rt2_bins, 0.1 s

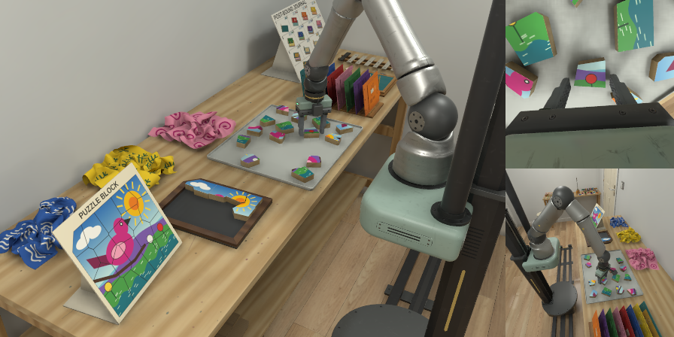R 452 -244 827, 0 0 -100, -72 -70 0, 65. Base. Camera -132 1209 1651, 41 -74 -53, -87 -49 1

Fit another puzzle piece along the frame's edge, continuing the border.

0 128 128 128 126 127 128 145 128 128 128
